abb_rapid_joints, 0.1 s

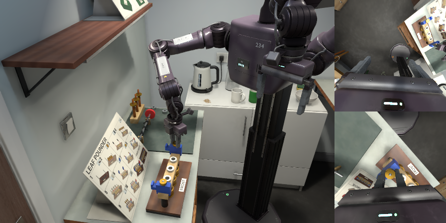R joints 76 40 -98 102 -74 -15 151, 429 -152 162, 0 0 -100, 1 100 0, 27. L joints -11 146 29 101 -83 55 126, 431 299 575, 0 0 -100, 0 -100 0, 110. Torso joints 945. Base. Camera 1044 599 930, -52 -68 -52, -78 63 -4
T_ROB_R: MoveAbsJ [75.6,39.8,-98.5,101.6,-74.4,-14.5,151.3], vmax, fine, tool0;
T_ROB_R: g_MoveTo 26.7;
T_ROB_L: MoveAbsJ [-11.5,146.3,29.0,101.1,-83.0,54.8,126.0], vmax, fine, tool0;
T_ROB_L: g_MoveTo 110.0;
Set_torso [944.9];
Set_base [0.0,0.0,0.0];

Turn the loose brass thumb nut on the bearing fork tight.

T_ROB_R: MoveAbsJ [75.7,39.6,-98.4,101.4,-74.5,-14.4,151.0], vmax, fine, tool0;
T_ROB_R: g_MoveTo 41.7;
Set_base [0.1,0.0,0.0];
